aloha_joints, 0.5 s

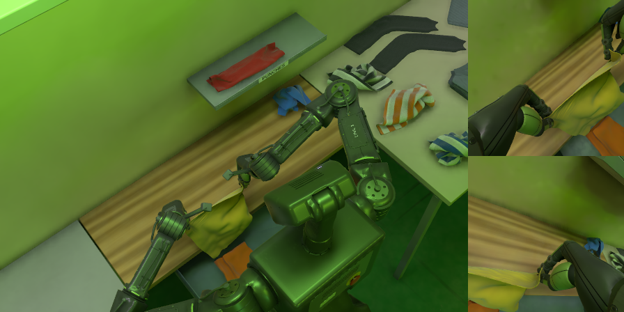R joints 94 33 -104 128 53 -88 122, 411 -83 926, -2 15 -99, 94 -35 -8, 0, tips 14 36 125, 24 46 124, 9 50 127, -10 43 56, -22 41 51. L joints 51 55 -56 131 52 -77 56, 409 141 927, -10 -16 -98, -97 25 6, 0, tips 14 -35 125, 23 -46 124, 6 -47 125, -10 -43 56, -22 -42 51. Torso joints 412. Base. Camera -325 439 2433, 46 -31 -83, -62 -79 -5
[0.890, 0.951, -0.969, 2.279, 0.914, -1.337, 0.978, 0.00, 0.014, -0.035, 0.125, 0.023, -0.046, 0.124, 0.006, -0.047, 0.125, -0.010, -0.043, 0.056, -0.022, -0.042, 0.051, 1.644, 0.581, -1.818, 2.237, 0.926, -1.537, 2.126, 0.00, 0.014, 0.036, 0.125, 0.024, 0.046, 0.124, 0.009, 0.050, 0.127, -0.010, 0.043, 0.056, -0.022, 0.041, 0.051, 0.412, 0.000, 0.000, 0.000]

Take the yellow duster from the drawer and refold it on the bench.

[0.831, 1.013, -0.964, 2.129, 0.898, -1.139, 0.844, 0.00, 0.017, -0.053, 0.119, 0.021, -0.040, 0.122, 0.005, -0.040, 0.122, -0.011, -0.043, 0.056, -0.021, -0.041, 0.051, 1.575, 0.503, -1.844, 2.071, 0.782, -1.386, 2.006, 0.00, 0.017, 0.056, 0.119, 0.022, 0.041, 0.123, 0.006, 0.039, 0.121, -0.010, 0.043, 0.056, -0.021, 0.041, 0.051, 0.416, 0.000, 0.000, 0.000]
